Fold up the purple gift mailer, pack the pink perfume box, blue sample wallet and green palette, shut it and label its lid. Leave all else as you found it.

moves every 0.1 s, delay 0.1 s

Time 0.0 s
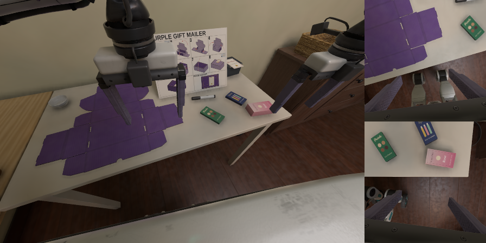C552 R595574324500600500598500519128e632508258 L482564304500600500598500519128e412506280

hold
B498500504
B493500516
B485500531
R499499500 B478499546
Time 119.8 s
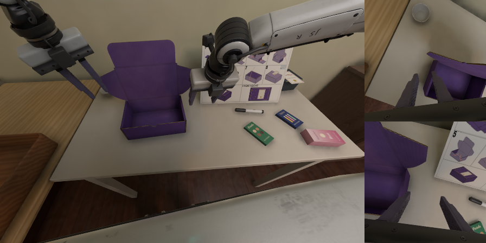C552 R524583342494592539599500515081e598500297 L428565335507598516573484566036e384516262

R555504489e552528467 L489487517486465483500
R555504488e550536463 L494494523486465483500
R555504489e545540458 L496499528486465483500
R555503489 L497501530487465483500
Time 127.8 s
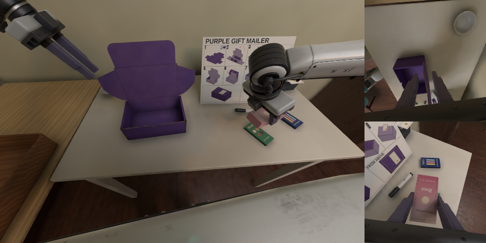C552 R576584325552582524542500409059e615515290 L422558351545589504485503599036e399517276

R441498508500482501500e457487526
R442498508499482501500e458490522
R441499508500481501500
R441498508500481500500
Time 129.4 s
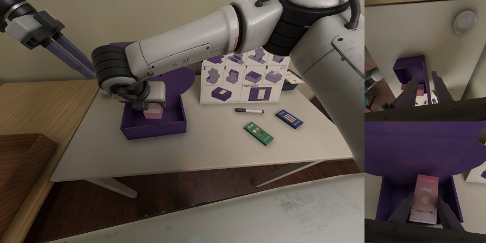C552 R472582336501583555600499500059e546510309 L422558351545589504485503599036e399517276

R463519504501488501500
R479534503500493501500
R493545502
R500545501
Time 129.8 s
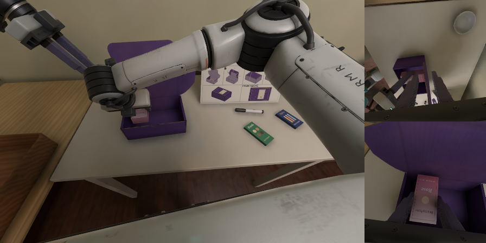C552 R458593338492583555599500515059e536517308 L422558351545589504485503599036e399517276

R501537501
R501524500
R501513500500500500513
R501506500
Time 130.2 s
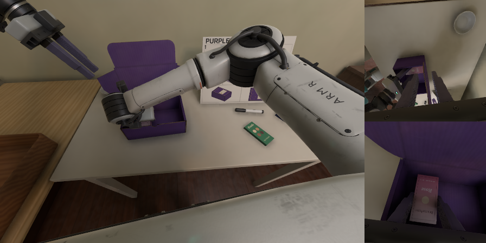C552 R458607338492583555599500515059e534525309 L422558351545589504485503599036e399517276

hold
hold
hold
R500499500
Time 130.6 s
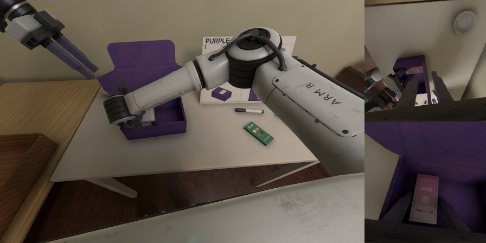C552 R458608338492583555599500515072e534526309 L422558351545589504485503599036e399517276

hold
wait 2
R500475500
R501451500
R505447500
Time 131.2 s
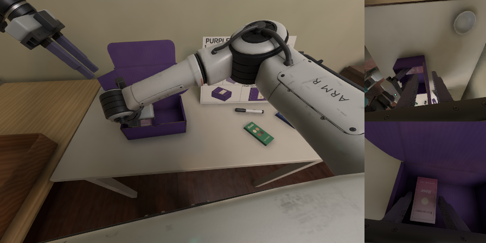C552 R458601338491583555599500515072e534524309 L422558351545589504485503599036e399517276

R512456501500500500507
R524468502
R536479502
R547490503
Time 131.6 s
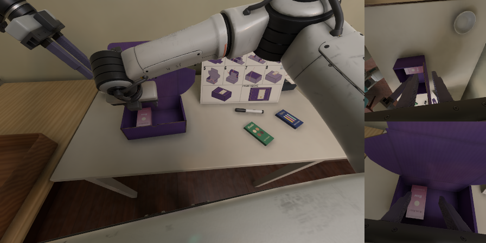C552 R466583338491583555599500515079e543512309 L422558351545589504485503599036e399517276

R555499503
R558502503500502500500
R558502503499506501500
R559502503498512502500
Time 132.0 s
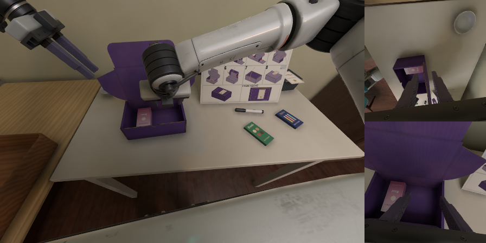C552 R490582339491583556599501514079e565509311 L422558351545589504485503599036e399517276

R560503504498517504500
R560503503498524506500
R560503502497530508500
R560502502496533509500
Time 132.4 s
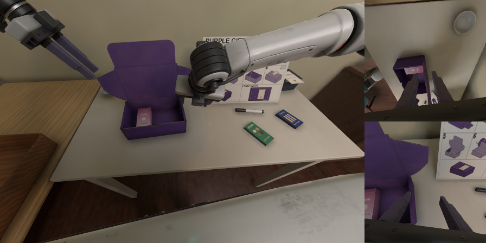C552 R516583341501584554598510484079e587511307 L422558351545589504485503599036e399517276

R560502502496534509500
R560503501496535509500e538505479
R559503501496535510500
R559502501496535510500
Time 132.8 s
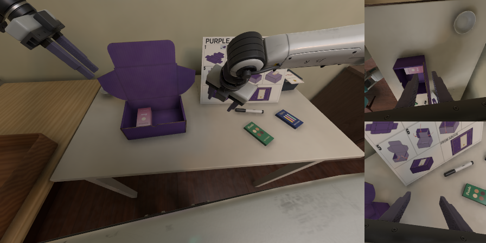C552 R543584341514588545574521436079e605515299 L422558351545589504485503599036e399517276

R559502500496534509500
R558502500496534509500
R558502500497535509500
R557502500497535509500
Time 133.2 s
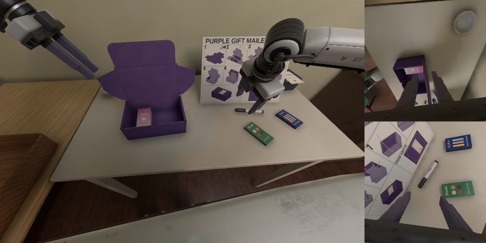C552 R569585342519593530528524407079e620520287 L422558351545589504485503599036e399517276

R557502500496534509500
R557503500496534510500
R556503500497534510500
R555502501497534509500
